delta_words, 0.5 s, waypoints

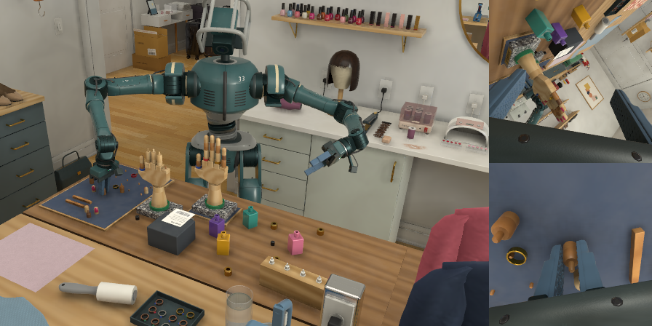R -515 930 1593, -16 98 8, -45 0 -89, 16. L 260 748 1482, -84 38 -40, 3 -70 -72, 100. Base. Camera 960, 1 45 89, 100 -3 0

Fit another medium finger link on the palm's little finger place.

R right 63 up 98 away 27 close 16 B500500500
